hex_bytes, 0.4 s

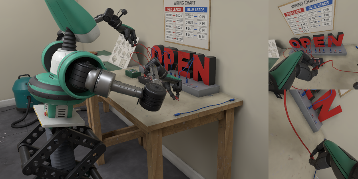R 191 523 1432, 19 94 -29, 83 0 55, 0, tips 15 37 125, 16 60 126, 6 44 65, -10 41 58, -22 41 53. L -19 262 1665, 30 92 -24, -61 -1 -80, 1, tips 15 -35 124, 16 -56 125, 6 -45 62, -10 -42 56, -22 -42 51. Base. Camera 578, -2 31 95, 100 6 0

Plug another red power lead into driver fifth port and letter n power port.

5C07824EF7C274F7A2FFC80080080080080080080080080080080080080080080056E732AE974A8329CBFF7800800800800800800800800800800800800800800800800800800
